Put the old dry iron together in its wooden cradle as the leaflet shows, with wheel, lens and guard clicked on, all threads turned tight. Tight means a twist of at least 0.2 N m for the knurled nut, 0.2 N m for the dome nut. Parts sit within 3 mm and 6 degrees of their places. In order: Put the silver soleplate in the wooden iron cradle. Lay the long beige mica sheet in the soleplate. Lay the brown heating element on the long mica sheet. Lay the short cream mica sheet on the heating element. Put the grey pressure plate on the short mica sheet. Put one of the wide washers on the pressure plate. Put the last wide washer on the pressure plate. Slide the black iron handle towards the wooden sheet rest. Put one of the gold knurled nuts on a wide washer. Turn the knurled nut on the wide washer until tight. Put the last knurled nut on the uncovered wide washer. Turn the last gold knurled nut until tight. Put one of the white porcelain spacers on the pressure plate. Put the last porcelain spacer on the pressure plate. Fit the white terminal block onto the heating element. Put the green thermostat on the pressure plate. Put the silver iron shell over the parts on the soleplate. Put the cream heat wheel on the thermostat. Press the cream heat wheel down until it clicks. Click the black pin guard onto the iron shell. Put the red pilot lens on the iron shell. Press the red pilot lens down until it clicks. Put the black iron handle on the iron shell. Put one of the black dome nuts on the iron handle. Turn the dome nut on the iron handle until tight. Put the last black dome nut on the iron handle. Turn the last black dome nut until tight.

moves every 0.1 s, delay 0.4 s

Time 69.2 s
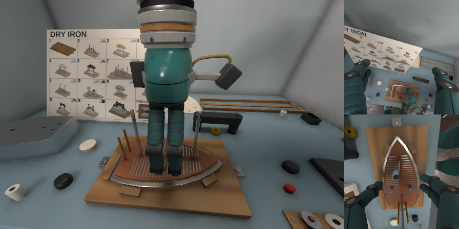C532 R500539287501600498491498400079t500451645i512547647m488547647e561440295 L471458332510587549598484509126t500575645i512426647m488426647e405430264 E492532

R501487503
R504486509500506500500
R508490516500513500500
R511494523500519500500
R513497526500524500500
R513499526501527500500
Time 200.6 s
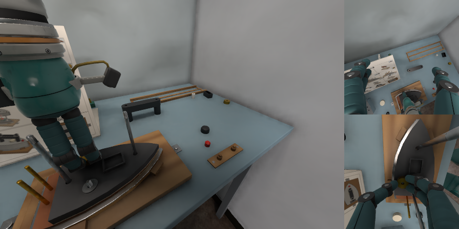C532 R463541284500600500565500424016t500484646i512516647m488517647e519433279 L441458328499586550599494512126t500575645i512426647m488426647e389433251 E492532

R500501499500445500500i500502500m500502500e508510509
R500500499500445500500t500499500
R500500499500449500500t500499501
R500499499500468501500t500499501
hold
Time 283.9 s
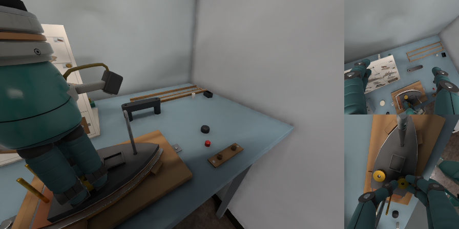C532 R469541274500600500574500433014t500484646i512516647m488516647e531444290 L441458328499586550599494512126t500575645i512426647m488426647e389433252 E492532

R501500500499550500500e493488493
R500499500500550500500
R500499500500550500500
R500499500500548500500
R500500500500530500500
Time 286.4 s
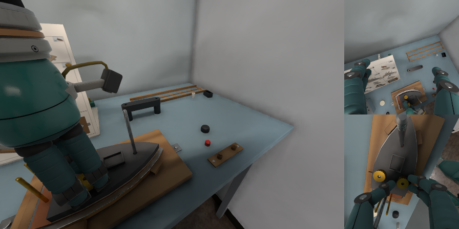C532 R469540274500600500577500436026t500478645i512521647m488521646e531445291 L441458328499586550599494512126t500575645i512426647m488426647e389432252 E492532

R500500500500504500500t500504500i500494500
R500500500500510500500t500504500i500495500m500495500
R500499500500526500500t500504500i500501500m500499500e497492496
R500500500500542500500t500501500i500499500
R500500500500549500500t500504498i500495498m500496498
R500500500499550500500t500507497i500491497m500492497
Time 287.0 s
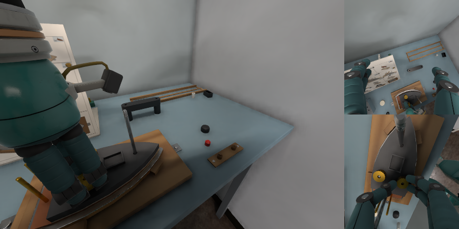C532 R469540274500600500572500431017t500482645i512516647m488517647e531444291 L441458328499586550599494512126t500575645i512426647m488426647e389432252 E492532

R500500500500551500500t500509496i500491497m500492497
R500499501500551500500t500510496i500491497m500492498
R500499501500550500500m500493498e493486491
R500499501500547500500
R500499501500529500500
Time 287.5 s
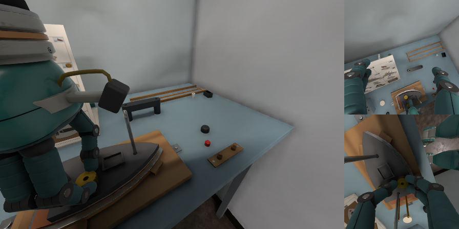C532 R470541274500600500492500400015t500483645i512515647m488515646e529439288 L441458328499586550599494512126t500575645i512426647m488426647e389433252 E492532

R499500501500511500500
hold
R499499501
R499499501500499500500t500507498i500493498m500495498
R499499501500496500500t500502499i500498499m500498499
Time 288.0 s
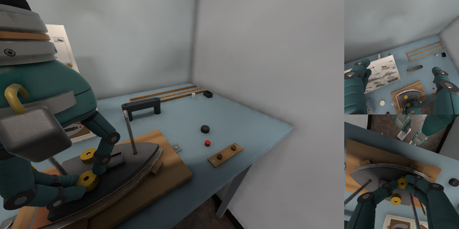C532 R470541273500600500434500425014t500484645i512515647m488515646e526435285 L441458328499586550599494512126t500575645i512426647m488426647e389433252 E492532

R499499501500490500500t500499500i500501500m500501500
R499500501500473500500t500498500i500502500m500502500
R499500501500457501500t500497500i500503500m500504500
R500500500500450501500t500497500
R500500500500450500500i500502500
R499500500500450500500t500500499
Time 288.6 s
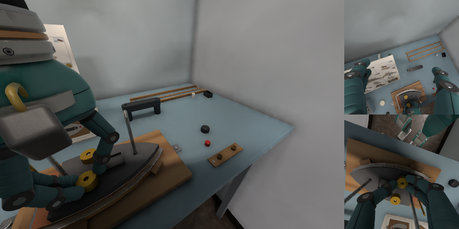C532 R470540274500600500444500417017t500482645i512517647m488516646e527436286 L441458328499586550599494512126t500575645i512426647m488426647e389433252 E492532

R500501500500450500500
R500501499500450500500t500501500m500501500
R499500499500453500500t500499501
R500500500500470500500m500501500
R500500500
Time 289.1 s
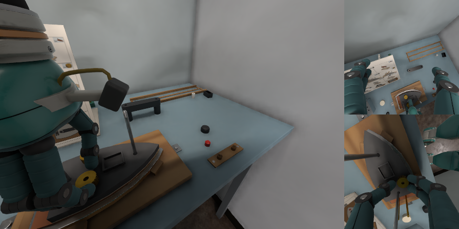C532 R469540274500600500533500405023t500480645i512520647m488519646e531443290 L441458328499586550599494512126t500575645i512426647m488426647e389433252 E492532

Rt500499500
hold
Rt500504500i500495499m500496500
Ri500494499m500495500
Rt500505500
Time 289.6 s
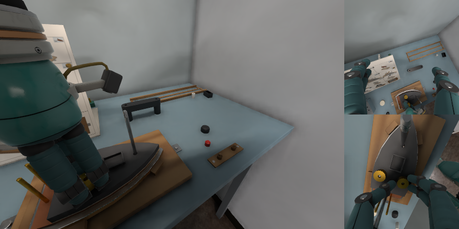C532 R469541274500600500577499436024t500479645i512520647m488520646e532445291 L441458328499586550599494512126t500575645i512426647m488426647e389433252 E492532

R500500500501504501500t500505500i500499500m500495500
R500500500501510501500t500501500i500499500m500499500e498494498
R500500500500526500500t500505498i500495498m500496498
R500500500499542499500t500509496i500492497m500493497
R500500501500549500500t500507497i500494498m500495498
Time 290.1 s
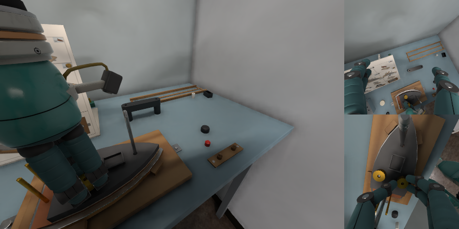C532 R469541274500600500575500434017t500483646i512517647m488517647e531445291 L441458328499586550599494512126t500575645i512426647m488426647e389433252 E492532

R500499500500551500500t500507497i500494498m500495498
R500499500500551500500m500494498e494487493
R500499500500551500500
R500499500500550500500
R500499500500547500500
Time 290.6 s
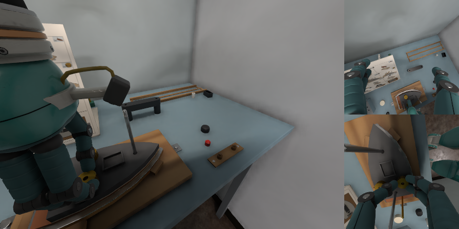C532 R470540274500600500512500401015t500484645i512516646m488516646e530441289 L441458328499586550599494512126t500575645i512426647m488426647e389432252 E492532

R500499500500530500500t500509497i500492498m500494498
Rt500510497m500493498
Rt500511496i500491497
hold
Rt500508497i500494498m500495498
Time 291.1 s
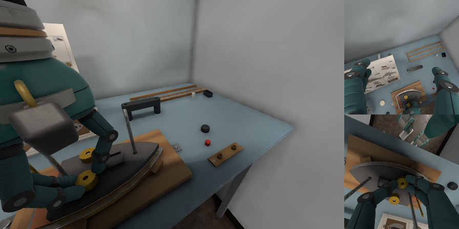C532 R470540273500600501435500424015t500483645i512516646m488515646e526434285 L441457328499586550599494512126t500575645i512426647m488426647e389432252 E492532

R499500501500496500500t500503499i500498499m500498499
R499500501499489500500t500499500i500501500m500501500
R499499501500474500500t500498500i500502500m500502500
R499500500500458500500t500497500i500503500m500504500
R500500500500451500500t500496500i500503500m500504500
R500500500500450500500
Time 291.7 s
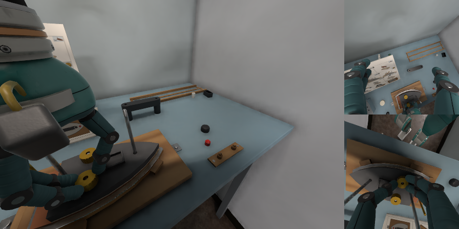C532 R470540274500600500440500420016t500483646i512517647m488516646e527435286 L441458328499586550599494512126t500575645i512426647m488426647e389432252 E492532

R500500500500449500500
R499501499500449500500e504509504
R499501499500449500500
R499500499500453500500
R500501499500471500500m500501500
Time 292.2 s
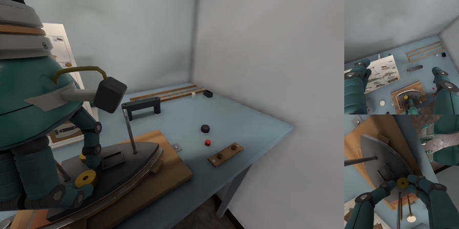C532 R470540274500600500523500403024t500479646i512521647m488520646e530441290 L441458328499586550599494512126t500575645i512426647m488426647e389432252 E492532

hold
hold
R500500500500500500500
hold
Rt500504500i500495500m500496500
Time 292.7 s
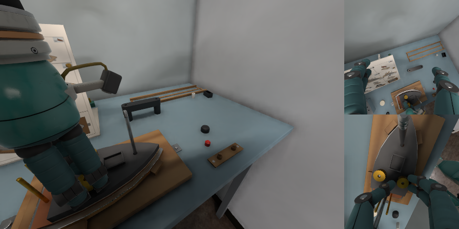C532 R469541274500600500577500436025t500478646i512521647m488521647e531445291 L441458328499586550599494512126t500575645i512426647m488426647e389433252 E492532

Rt500505500i500494500m500495500
Rt500505500i500494500
R501500500500504501500t500505500i500499499m500495500
R500500500500510501500t500501500m500495500
R500500501500526500500t500502499i500496499m500499500
R500500501500542499500t500506497i500493498m500497498e496491496
R501500501500549500500t500509497i500491498m500495498
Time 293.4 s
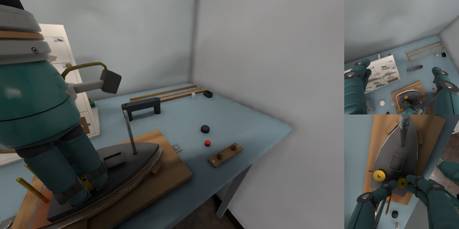C532 R469541274500600500577500436017t500483646i512517648m488517647e531445291 L441458328499586550599494512126t500575645i512426647m488426647e389433252 E492532

R501500500500550500500m500494498
R501499500500551500500m500494498
R500500500500551500500e493488492
R500500500499551500500
R500499500499547500500
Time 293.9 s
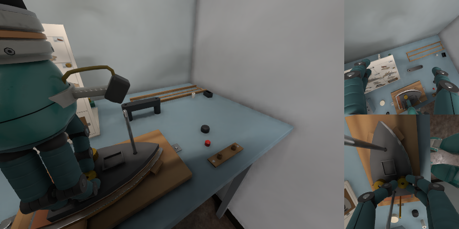C532 R470540274500600500522500402015t500484645i512516647m488516647e530441289 L441458328499586550599494512126t500575645i512426647m488426647e389433252 E492532

R500500500500529500500
hold
R500499501500501500500t500509496i500492497
Rt500510496i500491497m500493498
Rt500507497i500493498m500495498
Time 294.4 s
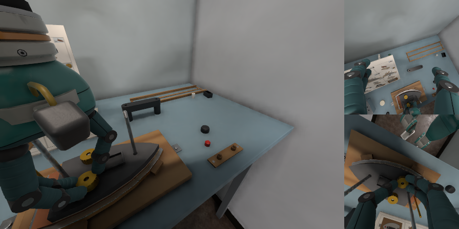C532 R470541274500600500437500422015t500484646i512516647m488516647e527436286 L441458328499586550599494512126t500575645i512426647m488426647e389433252 E492532

R499500500500497500500t500502499i500498499m500498499
R499500500500490500500t500499500i500501500m500501500
R499500501500473500500t500498500i500502500m500502500
R499500501500458500500t500497500i500503500m500504500
R500500500500451500500t500496500i500504500m500505500
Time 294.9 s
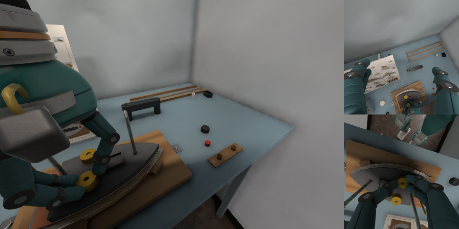C532 R470541274500600500436500423015t500484645i512516647m488516647e527436286 L441458328499586550599494512126t500575645i512426647m488426647e389433252 E492532

R500500499500449500500
R500500499500449500500m500502500
R499500499500450500500t500499500i500500499
R499500500500450500500e503507504
R499500500500453501500
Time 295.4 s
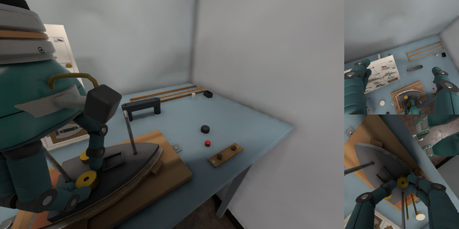C532 R470541274500600500505500400024t500479646i512521647m488520647e530441289 L441458328499586550599494512126t500575645i512426647m488426647e389433252 E492532

R500500500500471500500
R500500499500489500500
R500500499
hold
Rt500504500i500496500m500496500
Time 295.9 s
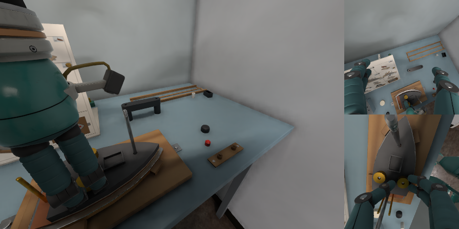C532 R469540274500600500576500435025t500478646i512521647m488521647e532445291 L441458328499586550599494512126t500575645i512426647m488426647e389432252 E492532

R500500500500501500500t500505500i500495500m500495500
Rt500505500m500495500
R500500500500504500500t500505500i500495500m500495500
R500500500500511500500t500501500i500499500m500495500
R500501500500527500500t500503499i500498499m500498499
R500501501500542500500t500507497i500495498m500495498
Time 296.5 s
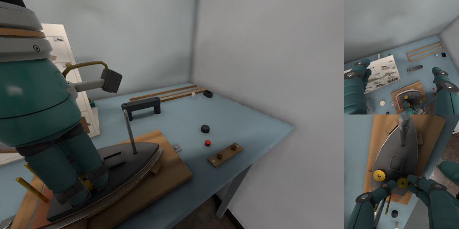C532 R469540274500600500577500436019t500482646i512518647m488518647e532445291 L441458328499586550599494512126t500575645i512426647m488426647e389432252 E492532

R501500501500549499500t500511495i500492497m500493497e495489494
R501500500500550499500t500511495m500492497
R501500500500550500500t500511496i500491497m500492497
R501500500500551500500m500491497
R501500500500551500500
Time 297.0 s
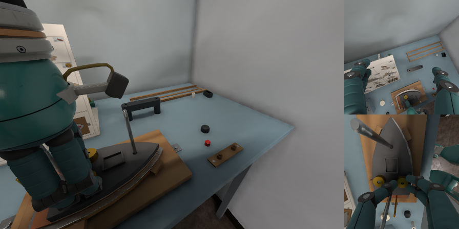C532 R470540274500600500539500408015t500484645i512517647m488516647e530442290 L441458328499586550599494512126t500575645i512426647m488426647e389432252 E492532

R500500500500547500500
R500500500500529500500
R500500500500510500500
hold
R499500500500500500500
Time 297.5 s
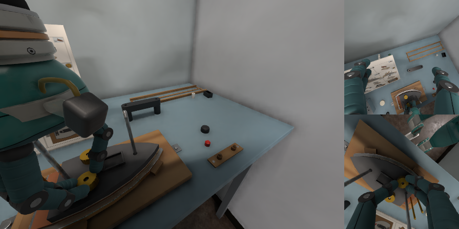C532 R470541274500600500448500415014t500485645i512516646m488515646e527436286 L441458328499586550599494512126t500575645i512426647m488426647e389433252 E492532

Rt500507497i500494498m500494498
R499500500500496500500t500503499i500498499m500498499
R499500500500489500500t500499500i500501500m500501500
R499500501500474500500t500498500i500502500m500503500
R499500500499458500500t500497500i500503500m500504500
R500501500500451500500t500497500i500503500m500504500
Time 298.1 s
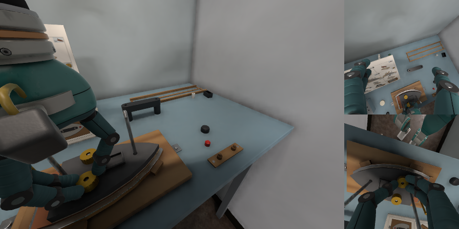C532 R470541274500600500435500424014t500484645i512516646m488515646e527436286 L441458328499586550599494512126t500575645i512426647m488426647e389433252 E492532

R500500500500450501500i500502500
R500500500500449500500t500498500
R499500500500449500500m500501500e502507504
R499500499500450500500
R499500499500453500500t500499500
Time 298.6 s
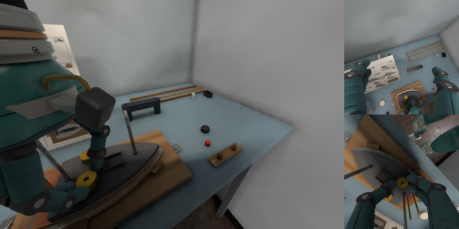C532 R470541274500600500495500400022t500480645i512520646m488519647e530441289 L441458328499586550599494512126t500575645i512426647m488426647e389433252 E492532

R500500500500471500500
R500501500500489501500
R500500500
Ri500501500
Rt500504500i500496500m500496500
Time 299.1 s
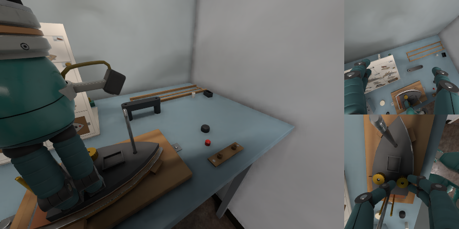C532 R469540274501600500575500433024t500479645i512520646m488520647e531445291 L441457328499586550599494512126t500575645i512426647m488426647e389432252 E492532

Rt500505500i500495500m500495500
R500500500500501499500t500505500m500495500
R500500500500505499500t500505500i500499500m500495500
R500500500500511500500t500501500i500499500m500499500
R500500500500526500500t500504498i500496498m500496498
R500500500500542500500t500508496i500492497m500493497
